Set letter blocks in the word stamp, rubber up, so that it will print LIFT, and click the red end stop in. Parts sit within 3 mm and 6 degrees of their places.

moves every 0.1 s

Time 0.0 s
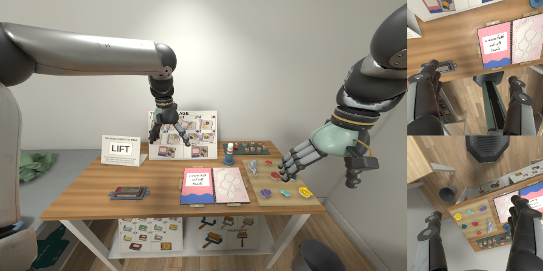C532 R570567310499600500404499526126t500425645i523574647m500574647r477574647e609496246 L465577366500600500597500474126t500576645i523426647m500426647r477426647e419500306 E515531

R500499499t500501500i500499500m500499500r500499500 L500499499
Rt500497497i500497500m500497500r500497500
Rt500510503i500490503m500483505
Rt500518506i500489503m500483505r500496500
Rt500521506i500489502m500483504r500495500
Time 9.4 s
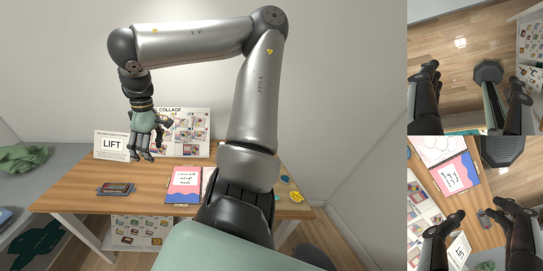C533 R458575344500600498467498406037t500472645i523541647m500527646r477552647e535496342 L359576203500600500532500595126t500576645i523426647m500426647r477426647e416499153 E429533

R551507539501501500500e538500484
R553507538e536504485
R554507536502501499500
R555508534502501499500
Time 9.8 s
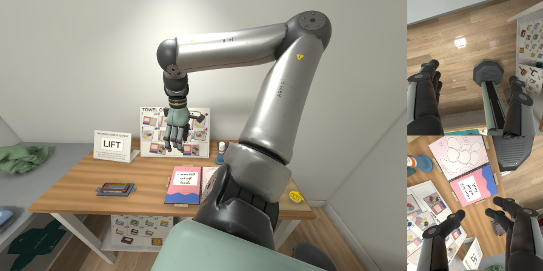C533 R477578358499600498467498406037t500472645i523541647m500527646r477552647e552499336 L359577203500600500532500595126t500576645i523426647m500426647r477426647e416500153 E429533

R555508532
R557509530501501499500
R558509530
R558510529502501499500
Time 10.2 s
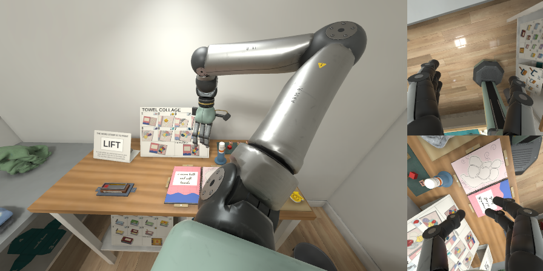C533 R504584374499600498466498406037t500472645i523541647m500527646r477552647e564504330 L359577203500600500532500595126t500576645i523426647m500426647r477426647e416499153 E429533

R558510528502502498500
R558511527
R558512528501501499500
R558513528
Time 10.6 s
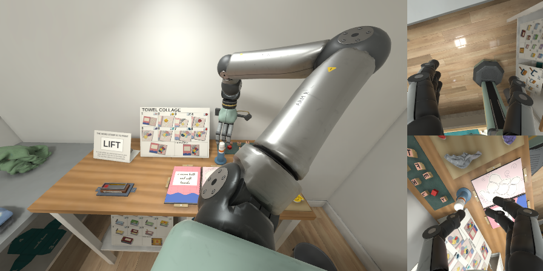C533 R528590386499600499464498407037t500472645i523541647m500527646r477552647e570506325 L359577203500600500532500595126t500576645i523426647m500426647r477426647e415500153 E429533

R558514528501501499500
R557515528
R556516529
R555517529
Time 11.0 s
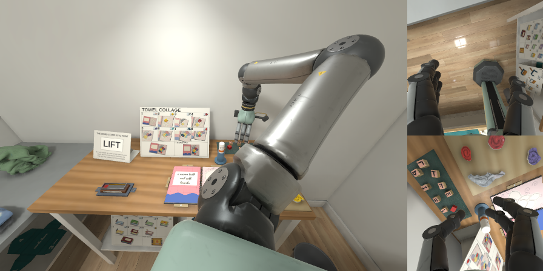C533 R551598398499600499464498407037t500472645i523541647m500527646r477552647e571509328 L359577203500600500532500595126t500576645i523426647m500426647r477426647e415500153 E429533

R554518530501501499500
R553520531
R552522531502501498500
R548523531
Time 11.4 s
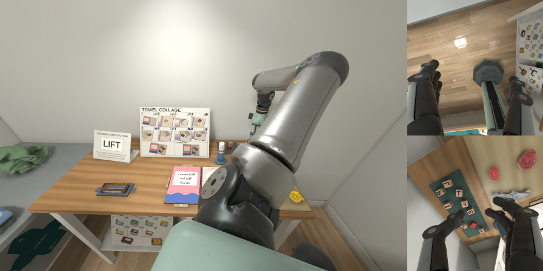C533 R574608412499600499463499407037t500472645i523541647m500527646r477552647e567516339 L359577203500600500532500595126t500576645i523426647m500426647r477426647e415500153 E429533

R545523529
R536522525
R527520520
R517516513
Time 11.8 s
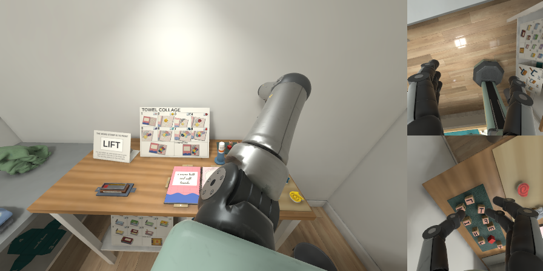C533 R589619423499600499463499407037t500472645i523541647m500527646r477552647e561530351 L358577202500600500532500595126t500576645i523426647m500426647r477426647e415500153 E429533

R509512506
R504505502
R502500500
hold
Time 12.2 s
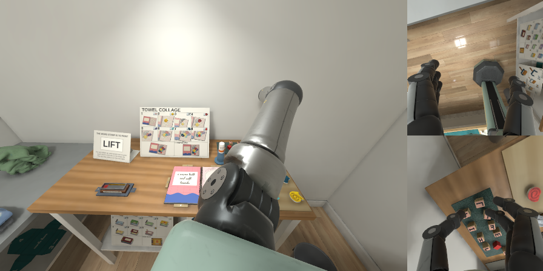C533 R591622425500600500463500407037t500472645i523541647m500527646r477552647e560533354 L358577202500600500532500595126t500576645i523426647m500426647r477426647e415500153 E429533

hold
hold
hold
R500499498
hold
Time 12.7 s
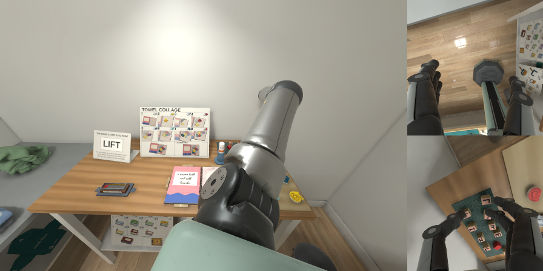C533 R591622425500600500462500407037t500472645i523541647m500527646r477552647e561533353 L359577202500600500532500595126t500576645i523426647m500426647r477426647e415500153 E429533

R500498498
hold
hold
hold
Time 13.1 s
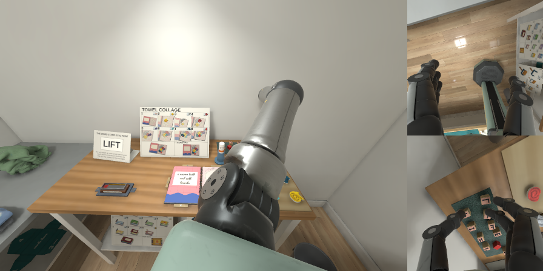C533 R591622425500600500462500407037t500472645i523541647m500527646r477552647e561533353 L359577202500600500532500595126t500576645i523426647m500426647r477426647e415500153 E429533

R498506490500497500500
R495512483500493500500
R495514483500492500500
R497513487500494500500
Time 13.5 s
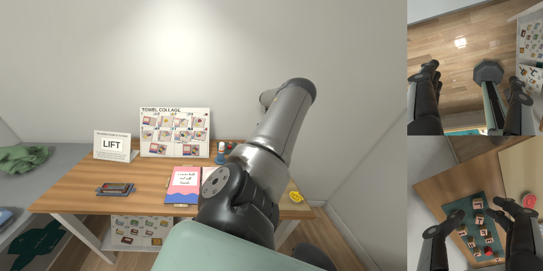C533 R589627419500600500471500404037t500472645i523541647m500527646r477552647e566531349 L359577202500600500532500595126t500576645i523426647m500426647r477426647e415500153 E429533

R498508493
R500502497
hold
hold
hold
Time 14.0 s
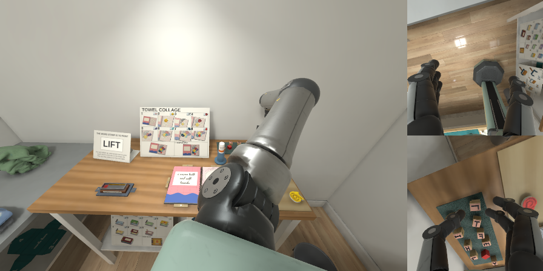C533 R589629418500600500472500404037t500472645i523541647m500527646r477552647e567531347 L358577203500600500532500595126t500576645i523426647m500426647r477426647e415500153 E429533

hold
R501503499
R501507499
R501509499
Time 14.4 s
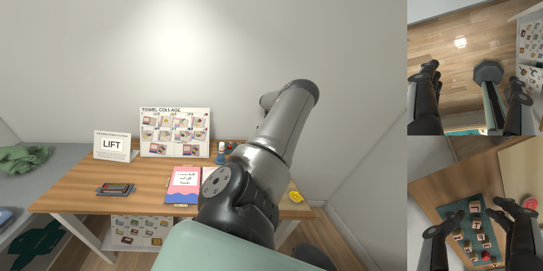C533 R589630418500600500472500404037t500472645i523541647m500527646r477552647e567532348 L358577203500600500532500595126t500576645i523426647m500426647r477426647e415500153 E429533

R501509499
R500508499
R500507499
R500505499
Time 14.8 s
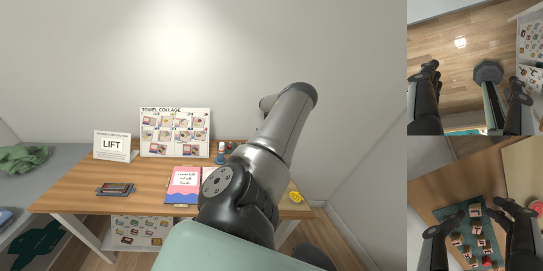C533 R589634418500600500472500404037t500472645i523541647m500527646r477552647e568534348 L358577203500600500532500595126t500576645i523426647m500426647r477426647e415500153 E429533

R501503499
hold
hold
hold
Rt500507500m500497501
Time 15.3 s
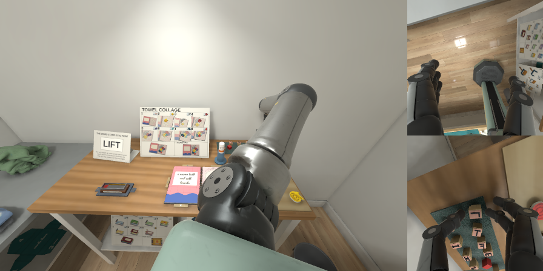C533 R589635418500600500472500404037t500472645i523541647m500527646r477552647e568535349 L358577203500600500532500595126t500576645i523426647m500426647r477426647e415500153 E429533

Rm500495500
Rm500494499
Rm500494499
Rm500494499
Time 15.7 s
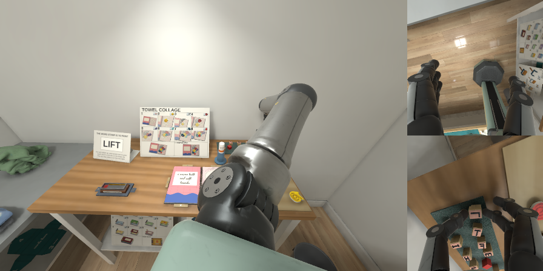C533 R589635418500600500472500404024t500478645i523541647m500520646r477552647e568535349 L358577203500600500532500595126t500576645i523426647m500426647r477426647e415500153 E429533

Rm500495499
Rm500495499
Rm500495499
Rm500495499
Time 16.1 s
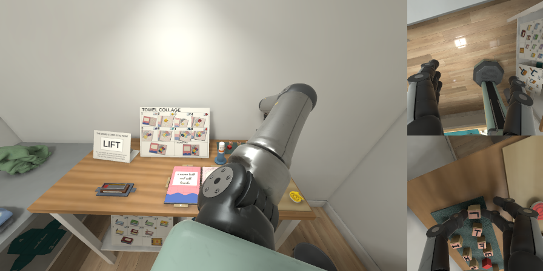C533 R589635418500600500472500404021t500478645i523541647m500517646r477552647e568535349 L358577203500600500532500595126t500576645i523426647m500426647r477426647e415500153 E429533

Rt500502499
hold
Rt500504498
R500498499t500505498
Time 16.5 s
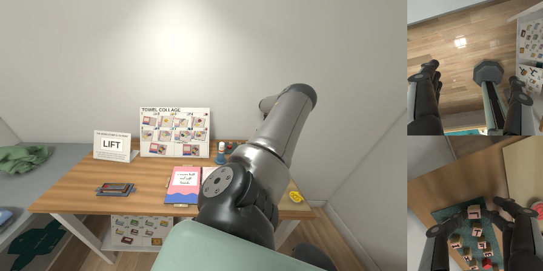C533 R589635418500600500472500404021t500478645i523541647m500517646r477552647e568535349 L358577203500600500532500595126t500576645i523426647m500426647r477426647e415500153 E429533

R500491499
R500483498
R498479495
R493479491
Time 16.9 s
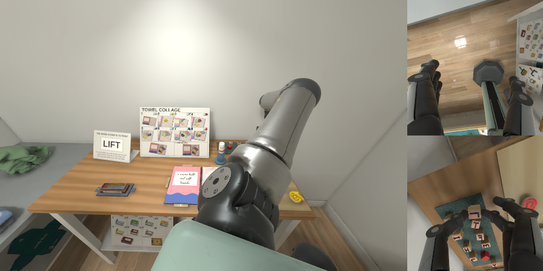C533 R588629417500600500472500404020t500479644i523541647m500517646r477552647e568531347 L358577202500600500532500595126t500576645i523426647m500426647r477426647e415500153 E429533

R483481482
R473483471500499501500
R463485463
R457486459500499500500e517482467
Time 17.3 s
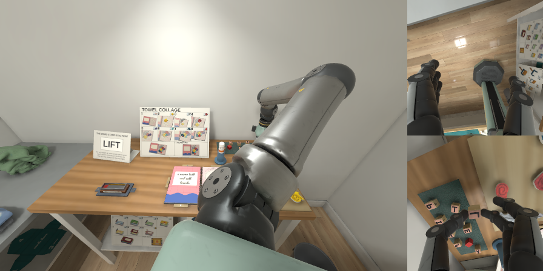C533 R578622407500600500473500404020t500479644i523541647m500517646r477552647e573521335 L358577202500600500532500595126t500576645i523426647m500426647r477426647e415500153 E429533

R453489460500498500500
R452492462
R451494463499498501500
R449494464499497501500
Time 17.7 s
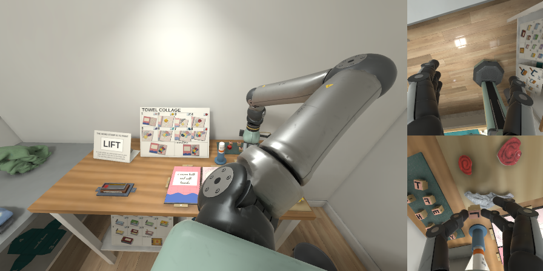C533 R554618389501600501476501403020t500479644i523541647m500517646r477552647e578516324 L358577203500600500532500595126t500576645i523426647m500426647r477426647e415500153 E429533

R448494466
R446495468500498500500
R444496471500497500500
R444497474500497501500e493505516
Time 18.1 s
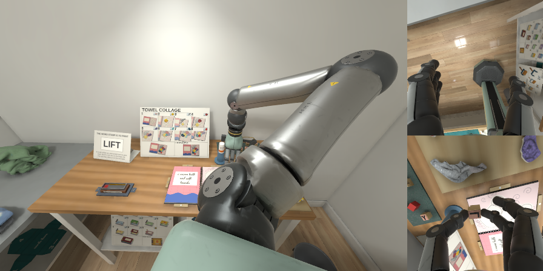C533 R530617375502600501480502402020t500479644i523541647m500517646r477552647e577514325 L359577203500600500532500595126t500576645i523426647m500426647r477426647e415500153 E429533

R444498477499497501500e489508524
R443498480499497500500
R440498482500497500500
R439497485e466503538
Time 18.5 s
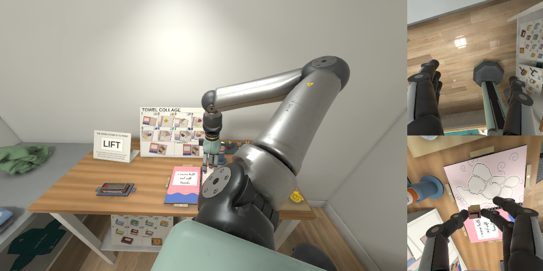C533 R508616368502600501484502401020t500479644i523541647m500517646r477552647e570517337 L359576203500600500532500595126t500576645i523426647m500426647r477426647e415499153 E429533

R439497487500498501500e459501538
R441498488500497501500e456510539
R444499490500497500500e456519539
R447499491500497500500
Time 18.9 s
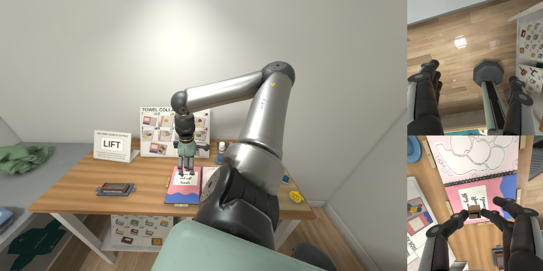C533 R482615363502600502487502401020t500479644i523541647m500517646r477552647e551521354 L359577203500600500532500595126t500576645i523426647m500426647r477426647e416499153 E429533

R454498493
R462498495501499501500e462502515
R466498495501499501500e462479502
R465497494500498501500e458465493
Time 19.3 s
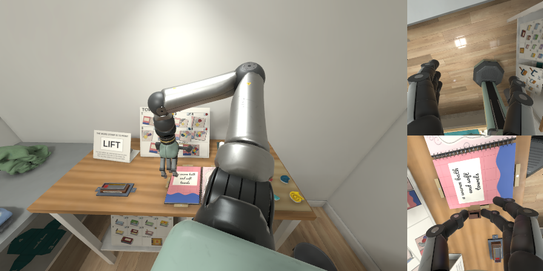C533 R463615360502600502489502401020t500479644i523541647m500517646r477552647e534522361 L359576203500600500532500595126t500576645i523426647m500426647r477426647e416499153 E429533

R456498494500498501500e447465490
R447498493501497501500e439474490
R441499492
R439500492500498501500
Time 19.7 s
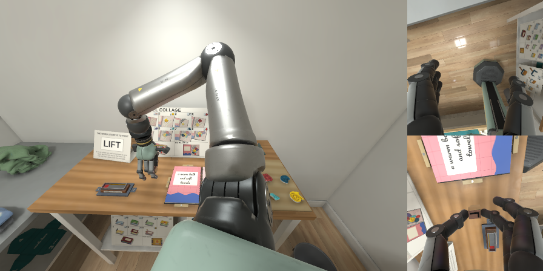C533 R439615357502600503492503400020t500479644i523541647m500517646r477552647e509510357 L359577203500600500532500595126t500576645i523426647m500426647r477426647e416499153 E429533

R438501491500497501500e438501489
R439501490e442514493
R445502490500498501500e448517492
R450504491e452517490
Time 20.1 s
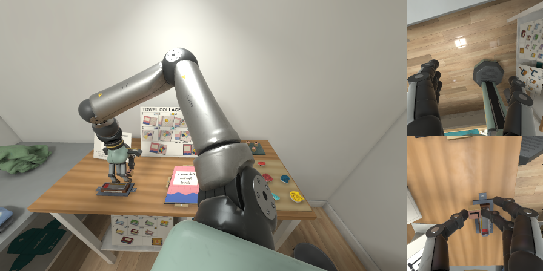C533 R414616353503600502496502400020t500479644i523541647m500517646r477552647e484513353 L359576203500600500532500595126t500576645i523426647m500426647r477426647e417499153 E429533

R460507493e460516490
R471510493e469513490
R484511496e480509493
R495511498e489508498
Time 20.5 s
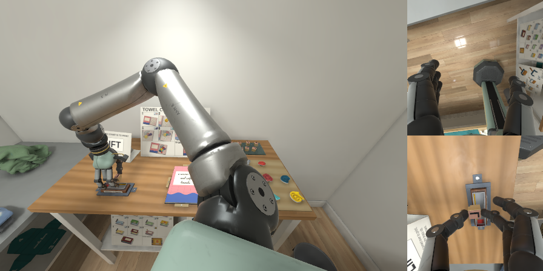C533 R403621351502600502496502400020t500479644i523541647m500517646r477552647e472519349 L359577203500600500532500595126t500576645i523426647m500426647r477426647e417499153 E429533

R501507500
hold
hold
hold
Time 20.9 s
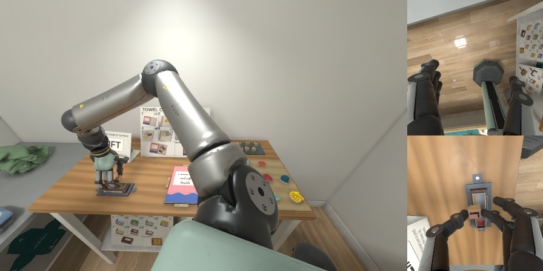C533 R403623351502600502496502400020t500479644i523541647m500517646r477552647e471520349 L359577203500600500532500595126t500576645i523426647m500426647r477426647e416499153 E429533

R503500498497499501500
R505501497494499501500
R507502496495500501500
R507504496
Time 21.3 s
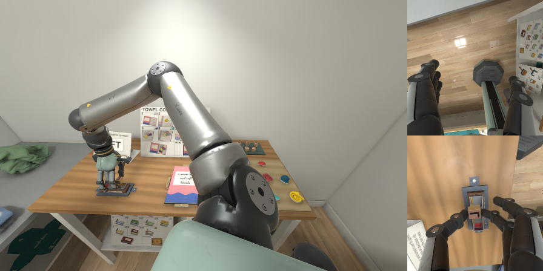C533 R404624350501600496497496400020t500479644i523541647m500517646r477552647e474521352 L359577203500600500532500595126t500576645i523426647m500426647r477426647e416499153 E429533

R505505496
R503507496
R502507498
R502506499
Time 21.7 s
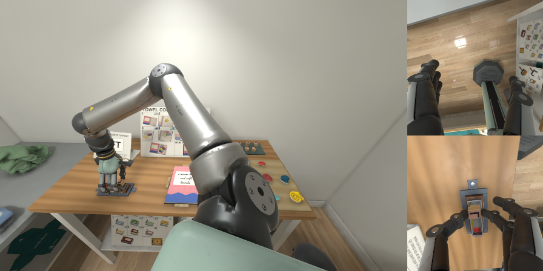C533 R405627349501600496497496400020t500479644i523541647m500517646r477552647e474522353 L359577203500600500532500595126t500576645i523426647m500426647r477426647e417499153 E429533

R502505499
R502505499
R502504499
R502502498
